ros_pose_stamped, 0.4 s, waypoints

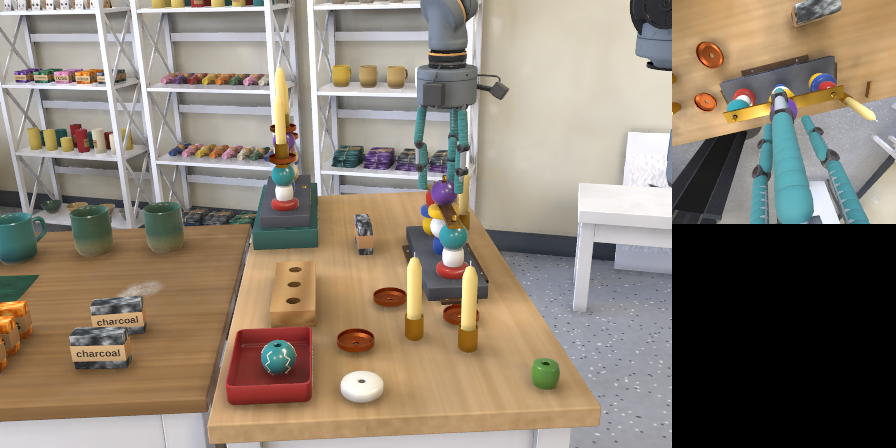R 595 5 163, 0 0 -100, 98 -17 0, 60. Base. Camera -155 914 519, 71 -61 -35, -66 -75 -3
pose: {position: {x: 0.5950, y: 0.0053, z: 0.1632}, orientation: {x: -0.766, y: -0.643, z: -0.002, w: 0.001}}
gripper: {position: 0.0601}
base: {forward: 0.0000, left: 0.0000, turn_left: 0.000}

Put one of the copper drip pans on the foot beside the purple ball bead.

pose: {position: {x: 0.6050, y: 0.0383, z: 0.1977}, orientation: {x: -0.766, y: -0.643, z: -0.001, w: 0.002}}
gripper: {position: 0.0711}
base: {forward: -0.0001, left: 0.0002, turn_left: 0.000}
